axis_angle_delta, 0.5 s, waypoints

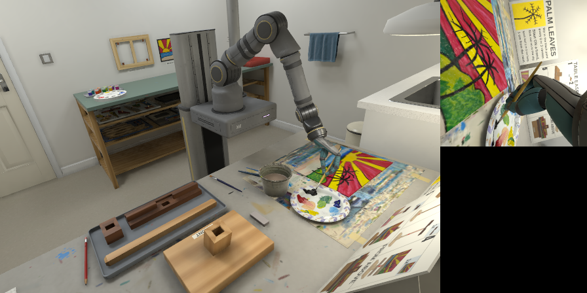R 511 54 60, 12 -45 -88, 96 27 0, 0, tips 13 35 105, 17 45 105, 3 46 106. Base. Camera 895 -626 551, -74 50 -45, 59 80 -10

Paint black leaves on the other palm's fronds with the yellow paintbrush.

position: 0.0 0.2 0.2; rotation: 0.80 0.60 -0.06 0.2; thumb: -0.1 0.5 -0.2; index: 0.0 -0.2 -0.1; middle: 0.1 -0.5 -0.3
base: 0.0 0.0 0.0
